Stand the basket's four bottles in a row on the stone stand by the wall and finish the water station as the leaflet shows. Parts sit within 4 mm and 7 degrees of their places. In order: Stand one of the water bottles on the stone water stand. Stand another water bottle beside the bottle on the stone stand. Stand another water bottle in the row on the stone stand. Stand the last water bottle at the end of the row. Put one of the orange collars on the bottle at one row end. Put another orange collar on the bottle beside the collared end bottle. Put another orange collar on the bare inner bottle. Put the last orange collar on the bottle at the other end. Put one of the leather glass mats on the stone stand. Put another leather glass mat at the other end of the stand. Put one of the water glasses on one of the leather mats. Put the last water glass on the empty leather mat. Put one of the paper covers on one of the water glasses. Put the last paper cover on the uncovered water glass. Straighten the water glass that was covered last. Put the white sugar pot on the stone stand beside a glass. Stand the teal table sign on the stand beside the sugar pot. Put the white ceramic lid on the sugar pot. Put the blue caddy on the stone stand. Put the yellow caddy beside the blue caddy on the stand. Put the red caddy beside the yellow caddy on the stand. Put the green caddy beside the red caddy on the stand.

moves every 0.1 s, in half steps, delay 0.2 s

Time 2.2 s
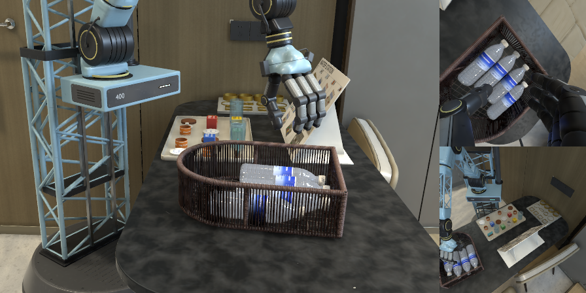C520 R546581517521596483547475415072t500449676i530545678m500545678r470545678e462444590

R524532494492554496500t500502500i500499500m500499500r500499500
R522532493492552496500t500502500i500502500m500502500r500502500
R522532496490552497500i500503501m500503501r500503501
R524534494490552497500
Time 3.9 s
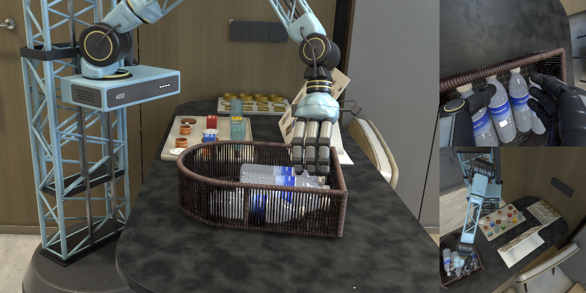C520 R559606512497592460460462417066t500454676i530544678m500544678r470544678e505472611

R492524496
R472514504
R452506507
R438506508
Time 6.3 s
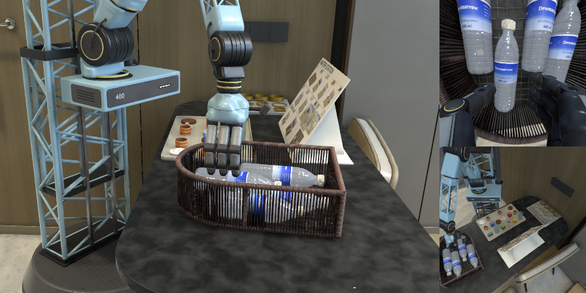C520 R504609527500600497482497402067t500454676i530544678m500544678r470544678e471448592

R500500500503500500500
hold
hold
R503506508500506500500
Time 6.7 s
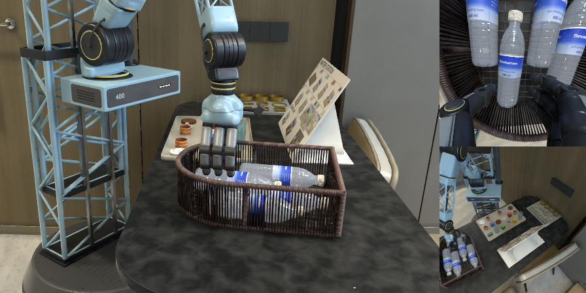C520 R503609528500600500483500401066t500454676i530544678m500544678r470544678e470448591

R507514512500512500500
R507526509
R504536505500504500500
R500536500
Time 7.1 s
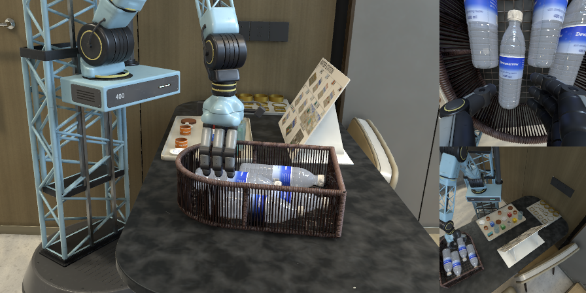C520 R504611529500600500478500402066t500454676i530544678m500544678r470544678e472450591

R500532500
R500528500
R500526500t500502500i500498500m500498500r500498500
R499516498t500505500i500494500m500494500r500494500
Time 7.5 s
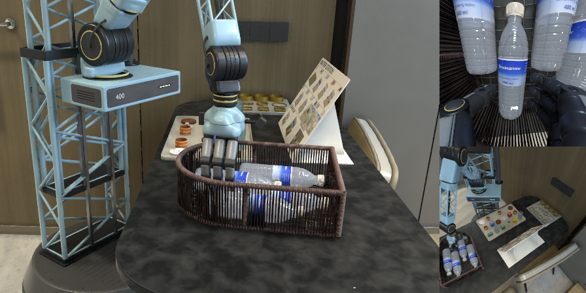C520 R504619529500600501477500403066t500454676i530544678m500544678r470544678e476454587

Rt500509500i500491500m500491500r500491500
R500502500t500511500i500489500m500489500r500489500
Rt500502499i500499499m500499499r500499499
Rt500509498i500498499m500498499r500497499
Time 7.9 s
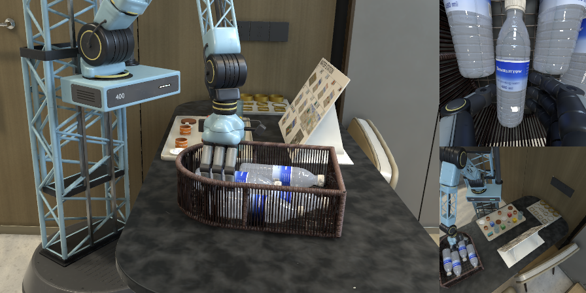C520 R504621529500600500477500403056t500458676i530537679m500537679r470537679e476455586

R500502500t500519495i500493498m500493498r500493498
Rt500525493i500489497m500489497r500489497
Rm500488497r500488497
R500496497t500525493i500486497m500485497r500485497
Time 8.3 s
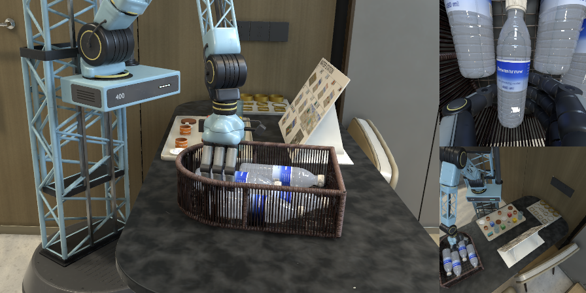C520 R504622530500600500477500403052t500461675i530536678m500536678r470536678e477455586

R502480496m500486497
R506458495
R510428490
R509402483
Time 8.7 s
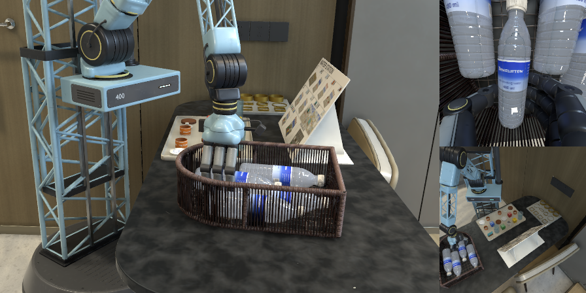C520 R504620529500600500477500403050t500462675i530535678m500535678r470535678e475453588

R509388475
R508382471
R507384469
R505386468
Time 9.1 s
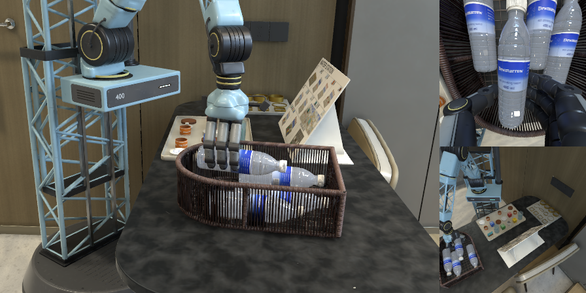C520 R506599525500600500477500403050t500462675i530535678m500535678r470535678e467445596

R505400468
R504422469
R503460478
R502492486
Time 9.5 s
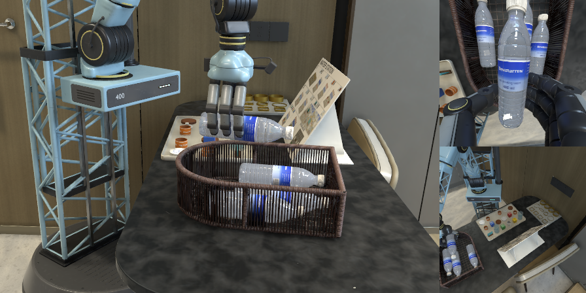C520 R507578518500600500477500403050t500462675i530535678m500535678r470535678e460440600

R501504492
R502502496
R500498500
hold
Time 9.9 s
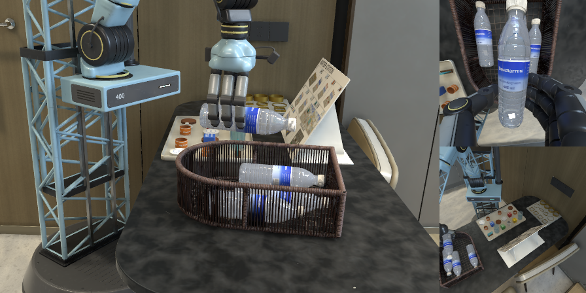C520 R508576515500600501477500403050t500462675i530535678m500535678r470535678e461441598

R500496500499500498500
hold
hold
B499500504
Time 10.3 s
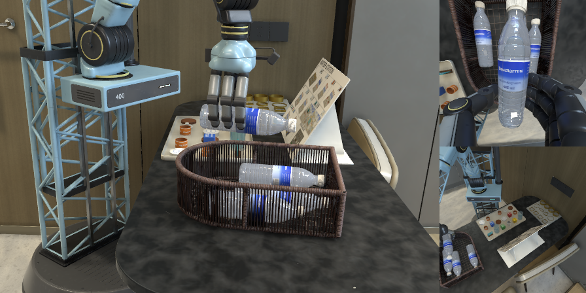C520 R508576515500600500477500403050t500462675i530535678m500535678r470535678e461441598

B497500511
B496500519
B494500527
R501498502 B492500535
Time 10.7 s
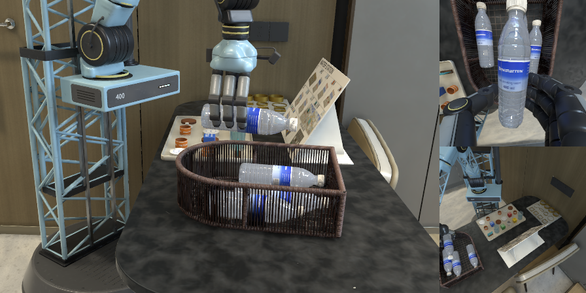C520 R510576518500600500479500402050t500462675i530535678m500535678r470535678e461441601

B490500543
B488499549
R501496502 B487499555
B486499560
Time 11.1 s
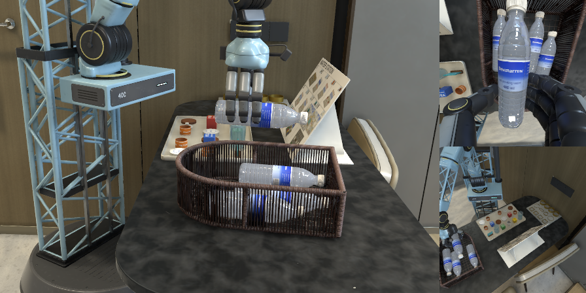C520 R520576533500600500490500400050t500462675i530535678m500535678r470535678e462441611

B485499566
B483499571
R500496503499498498500 B482499574
B482499577
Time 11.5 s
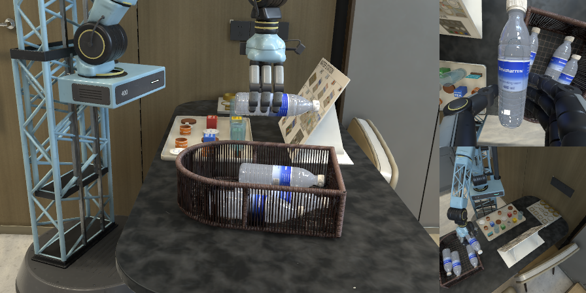C520 R532576560500600500509500400049t500462675i530535678m500535678r470535678e461441627

B481499579
B481499580
B481498581
B481498581
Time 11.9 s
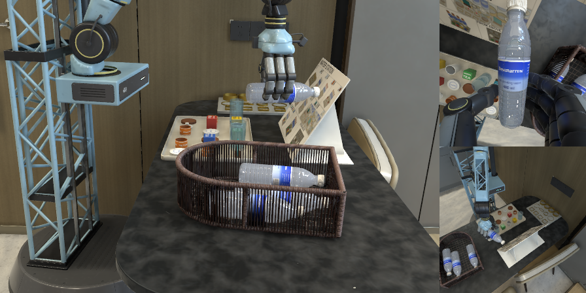C520 R540576597500600500532500405049t500462675i530535678m500535678r470535678e455441646

B481498579
B482499576
B483499573
B483499570
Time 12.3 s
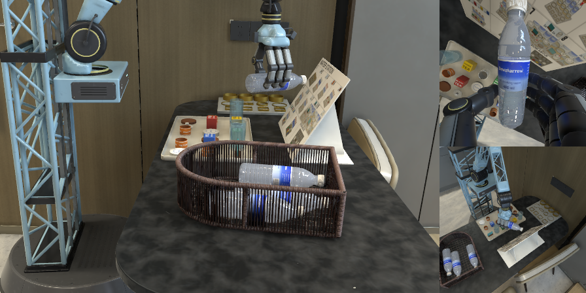C520 R539576636500600500553500415049t500462675i530535678m500535678r470535678e445441663

B484499567
R499496498 B486499562
B487499556
B488499549
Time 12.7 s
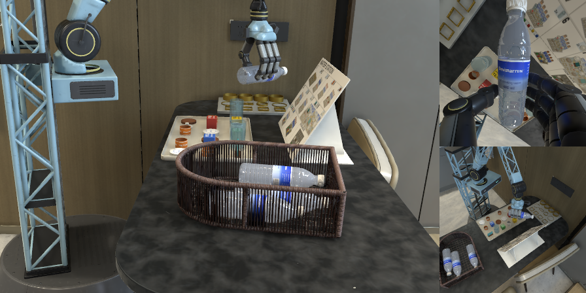C520 R531576668500600500569500428049t500462675i530535678m500535678r470535678e434441676

B490499542
R500496497 B492499535
B494499528
B495499520
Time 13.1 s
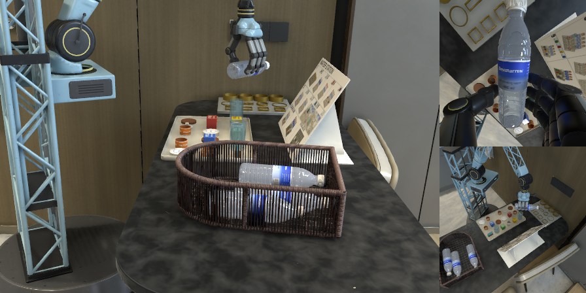C520 R522576689500600500579499438049t500462675i530535678m500535678r470535678e426441682

B497499512
R500498497503502500500
hold
hold
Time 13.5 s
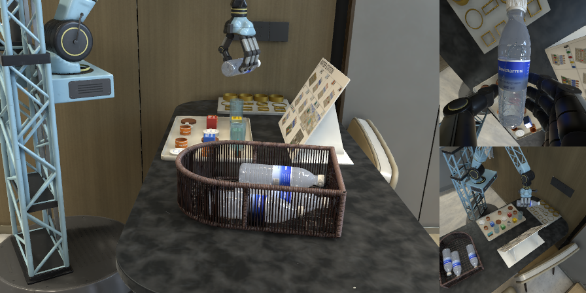C520 R518576696500600500582500442049t500462675i530535678m500535678r470535678e423441684

R500496500500500500500
hold
R500496500
hold
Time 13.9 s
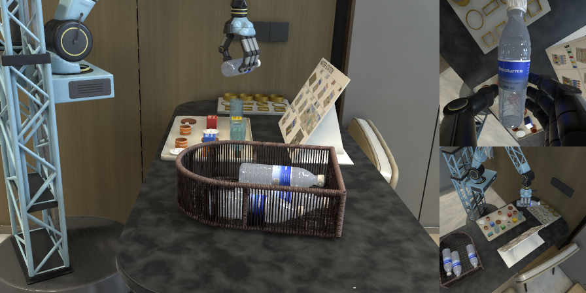C520 R518576695500600500581500442049t500462675i530535678m500535678r470535678e423441684

hold
hold
R502476503 B500500500
R505458509500500497500
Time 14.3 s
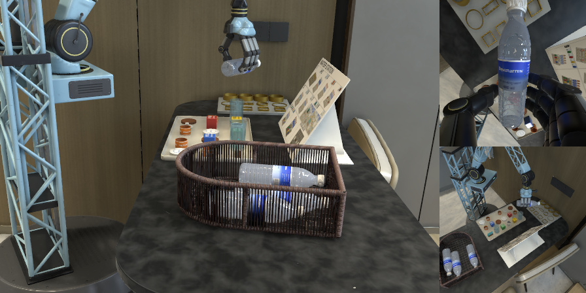C520 R518576696500600500581500442049t500462675i530535678m500535678r470535678e423441684

R515460529498502491500
R525476549496502485500
R533496565495502474500
R534506567493504462500e473502536
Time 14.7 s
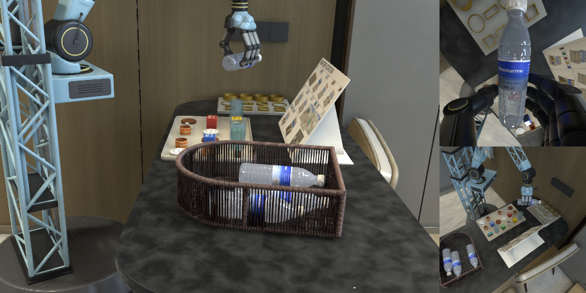C520 R521569701505600498581495441049t500462675i530535678m500535678r470535678e420440685

R535514571496502452500e466502541
R536520576503500445500e465502543
R536524576510496444500e472506545
R532526571518492448500e478514550
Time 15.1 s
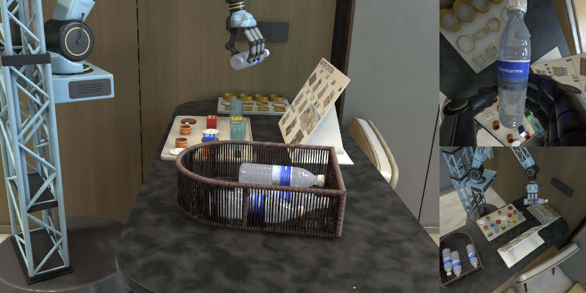C520 R529572714531595495575472440049t500462675i530535678m500535678r470535678e414441694

R533526565524488453500e491522550
R532526561528486458500e513524536
R535526554531486461500e538524519
R533532558538482468500e560530509
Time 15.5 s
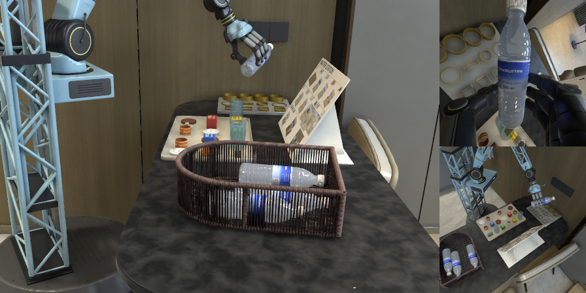C520 R537578729561579509566455439049t500462675i530534678m500535678r470535678e413445704

R533532555541480471500e578538503
R532532554544478476500e590548501
R534532550548476480500e603560499
R534534550552474485500e612572491
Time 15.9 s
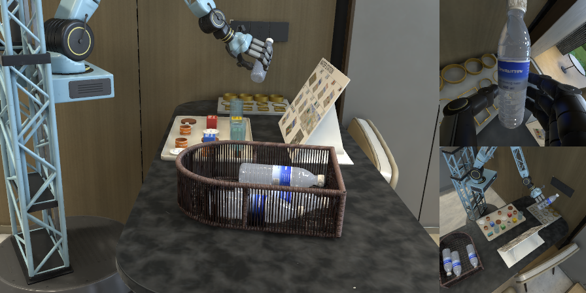C520 R545584742574558535564457436049t500462675i530534678m500535678r470535678e428453706

R534534550553472489500e620582485
R534534547553472494500e620592482
R533534545553472497500
R532536544550474499500
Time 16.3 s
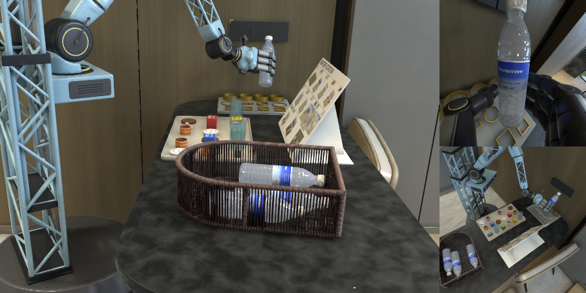C520 R552591754569533564572473436049t500462675i530534678m500535678r470535678e451469704

R535540549546474500500
R534540550540478502500
R530538542527486502500e562588482
R522528531516492501500
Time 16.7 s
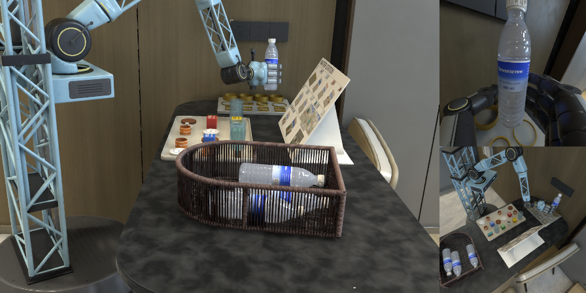C520 R559598765556508582583494444049t500462675i530534678m500535678r470535678e471492701

R511514517
R505506506
hold
hold
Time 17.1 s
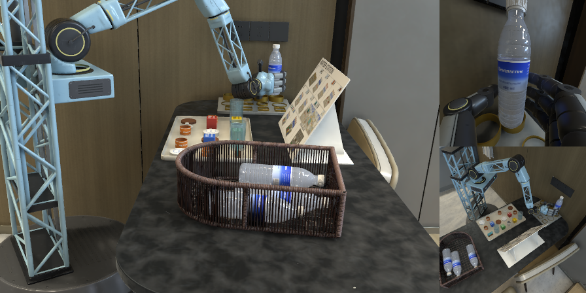C520 R563604771552500586586500448049t500462675i530534678m500535678r470535678e476500700

hold
hold
hold
R508500507502500499500
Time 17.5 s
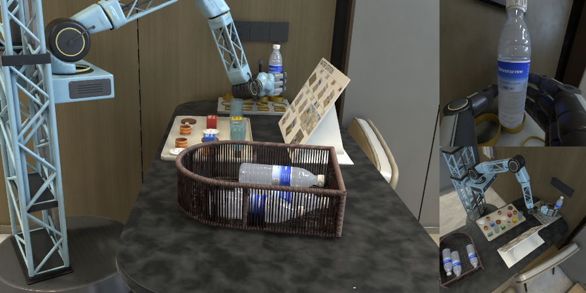C520 R563604771552500586586500448049t500462675i530534678m500535678r470535678e476500700

R514502515506500498500
R517510515
R510518510
R504520505502500499500
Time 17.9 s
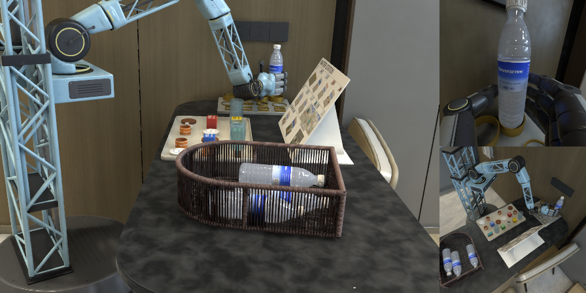C520 R565605773552498586586501448049t500462675i530534678m500535678r470535678e478504700

R501524502
R500520500
R500512500t500518496i500490498m500490498r500490498
R497506500t500506499i500497500m500497500r500497500
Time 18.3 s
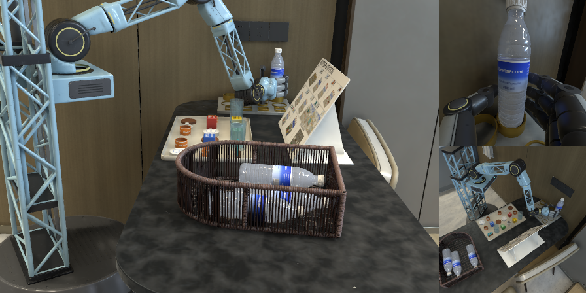C520 R566610774552497586586501448049t500462675i530534678m500535678r470535678e480509701

Rt500499500i500501500m500501500r500501500
R500500500
hold
R500500500t500500499i500500499m500501500r500501500
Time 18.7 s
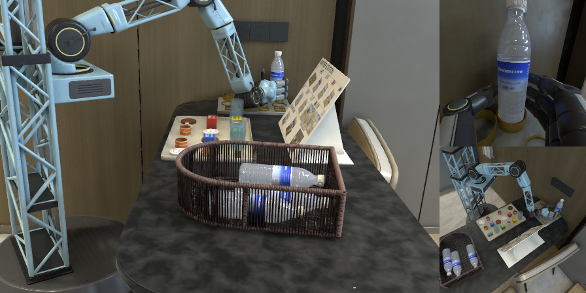C520 R566611774552497586586501448054t500460676i530536678m500536678r470537678e480510701

R497498500t500499500i500502500m500502500r500503500
Rt500495500i500507500m500507500r500507500
Rt500494500i500508500m500508500
Rt500496500i500505500m500505500r500504500
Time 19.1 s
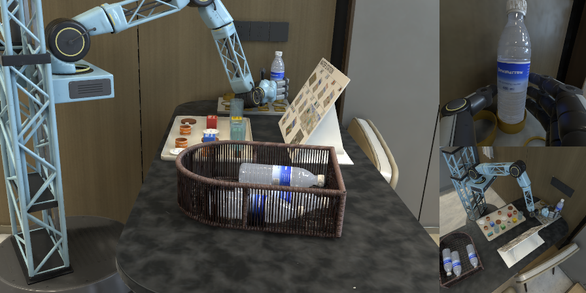C520 R566611774552497586586501448057t500458675i530538678m500538678r470539678e480510701

Rt500499500m500501500
hold
R500490500e500490503
R500474500e500474503
